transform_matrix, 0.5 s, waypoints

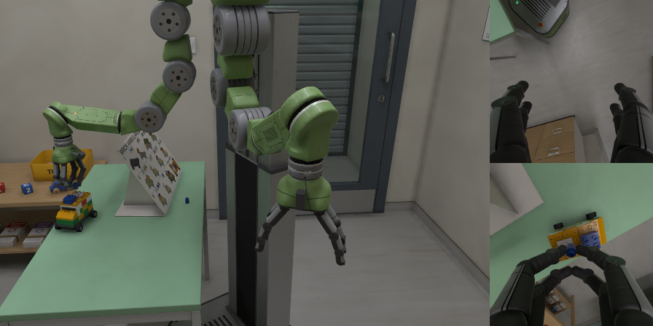R 418 -398 869, -1 1 -100, 86 50 0, 11, tips 19 -13 146, 18 13 147, -18 7 143, -18 -6 144. L 179 555 1066, 0 0 -100, -65 76 0, 126, tips 18 74 147, 18 -74 147, -18 -74 147, -18 74 147. Base. Camera 611 1027 1507, -50 -77 -40, -84 55 0
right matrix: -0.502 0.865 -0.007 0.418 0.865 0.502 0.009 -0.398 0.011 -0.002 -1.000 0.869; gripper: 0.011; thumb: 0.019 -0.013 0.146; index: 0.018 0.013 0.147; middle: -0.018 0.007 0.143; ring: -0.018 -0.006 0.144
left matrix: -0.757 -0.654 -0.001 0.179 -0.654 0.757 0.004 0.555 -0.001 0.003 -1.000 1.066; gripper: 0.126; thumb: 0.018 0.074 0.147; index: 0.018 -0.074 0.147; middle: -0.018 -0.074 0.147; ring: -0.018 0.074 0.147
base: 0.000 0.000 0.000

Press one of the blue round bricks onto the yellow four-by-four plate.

right matrix: -0.011 1.000 -0.003 0.412 1.000 0.011 0.010 -0.454 0.010 -0.003 -1.000 0.851; gripper: 0.000; thumb: 0.019 -0.005 0.142; index: 0.018 0.000 0.141; middle: -0.018 0.001 0.141; ring: -0.018 0.000 0.141
left matrix: -0.757 -0.654 -0.002 0.179 -0.654 0.757 0.004 0.554 -0.002 0.004 -1.000 1.066
